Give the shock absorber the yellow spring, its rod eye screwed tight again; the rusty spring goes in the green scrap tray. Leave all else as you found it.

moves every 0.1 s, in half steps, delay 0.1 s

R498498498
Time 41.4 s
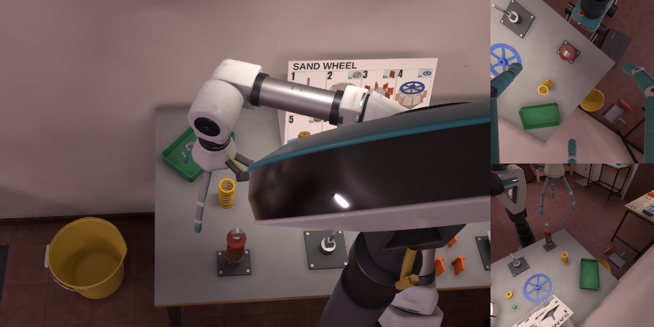C560 R498767385500600500402500479175t500404700i583548700m417548700e585687364

B501498506
B503493521
B505487538
B507482550
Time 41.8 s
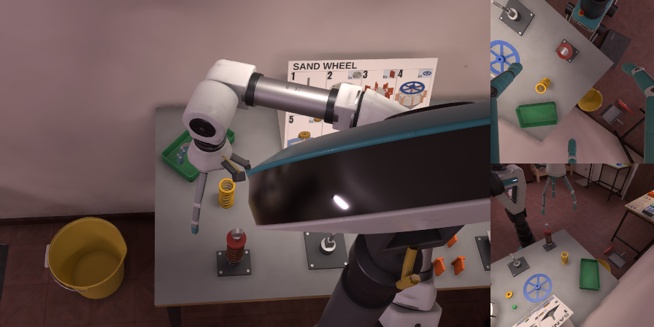C560 R495767384500600500403500475175t500404700i583548700m417548700e584687366

B508481554
B508483550
B505488536
B502495517
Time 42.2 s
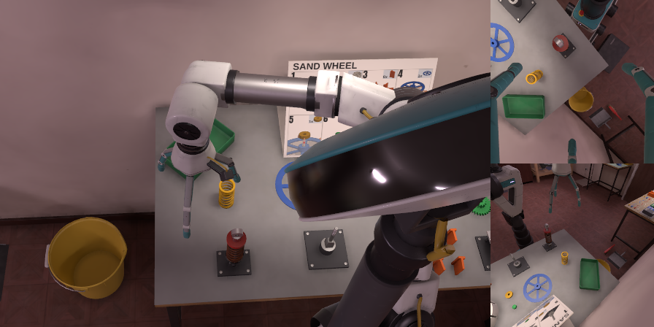C560 R488767383500600500408500461175t500404700i583548700m417548700e577687378

hold
hold
hold
hold
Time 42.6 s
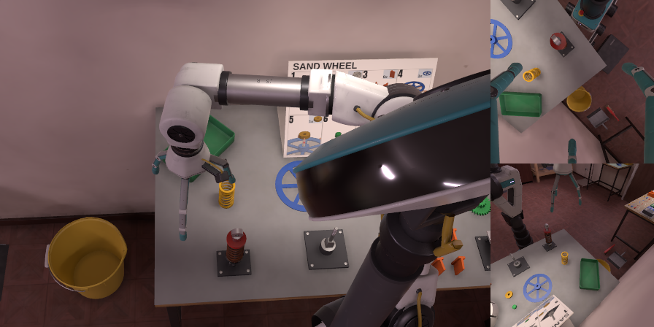C560 R486767381500600500409500459175t500404700i583548700m417548700e574687379

hold
hold
hold
hold
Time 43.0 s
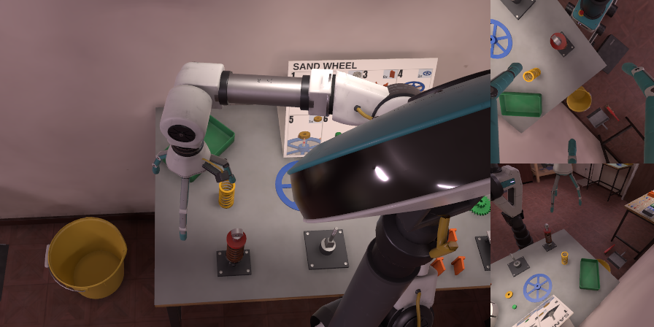C560 R486767381500600500409500459175t500404700i583548700m417548700e575687379

hold
R510498496500488500500t500502500i498499500m502499500
R522500494500474500500t500508500i493496500m507496500
R533500494500464500500t500512500i490494500m510494500
R538502492500458500500t500511500i490495500m510495500
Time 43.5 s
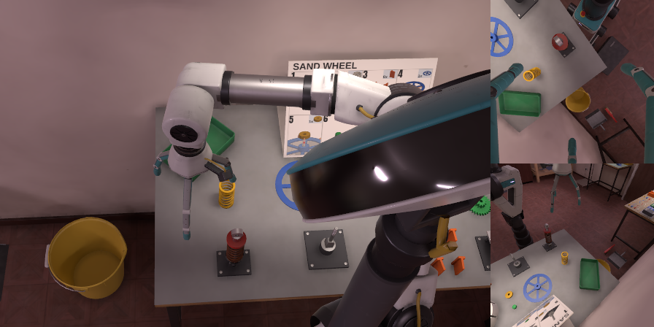C560 R487767381500600500411500454172t500407700i580546700m420546700e577688380

R539504490500454500500t500511500i491495500m509495500
R539506490500454500500t500511500i491495500m509495500
R538508492500454500500t500511500i491494500m509494500
R538510492501454498500t500511500i491494500m509494500
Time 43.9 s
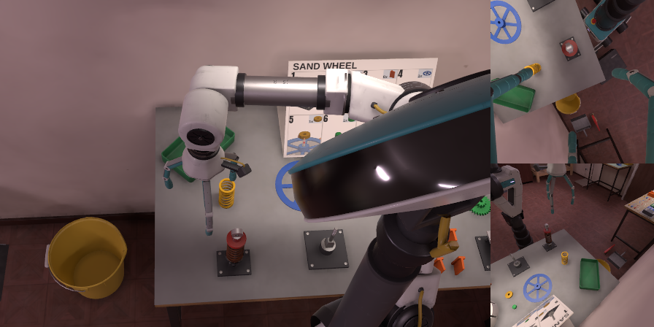C560 R494768380499600500426499433141t500424700i567539700m433539700e583690383

R538510492501454498500t500511500i491494500m509494500
R538512492501454498500t500511500i490495500m510495500
R538514492500456500500t500511500i490495500m510495500
R538516492500456500500t500511500i490495500m510495500
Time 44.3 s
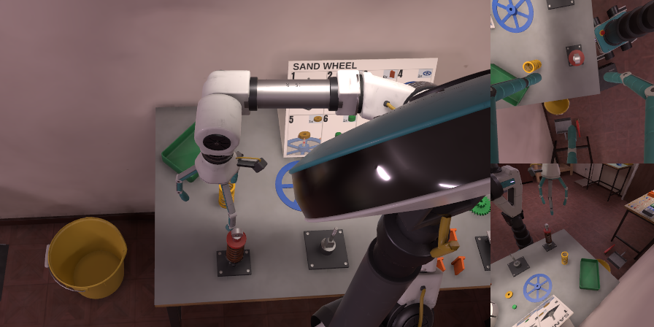C560 R500770379500600500446500416112t500438700i555531700m445531700e589693386

R538518492500456500500t500511500i490494500m510494500
R536518491500456500500t500512500i490494500m510494500e537520515
R536520491500458500500t500512500i490494500m510494500
R536520491500460500500t500512500i490494500m510494500
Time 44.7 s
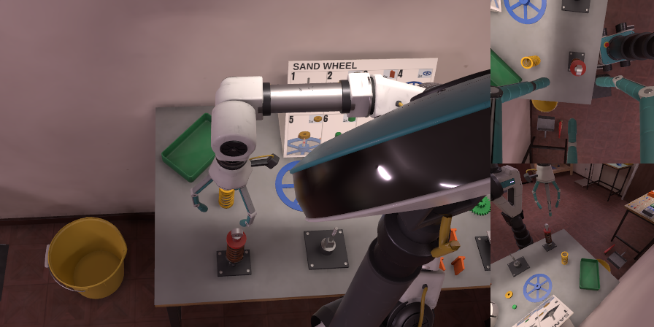C560 R507773379500600500469500405083t500454700i542524700m458524700e595697390

R533522492501460498500t500512500i490494500m510494500
R533524492501460498500t500511500i489494500m511494500
R531522493501464498500t500506500i495497500m505497500
R526520493500468500500t500503500i495497500m505497500
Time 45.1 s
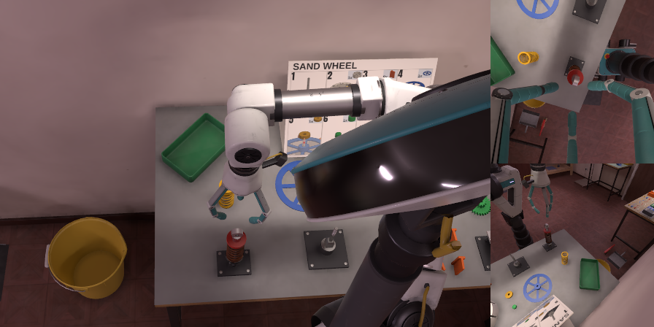C560 R512776378500600500489500401056t500468700i531518700m469518700e601700392

R517512494500478500500t500504499i495497499m505497499
Rt500509498i489494497m511494497
Rt500499500i499500500m501500500
Rt500496501
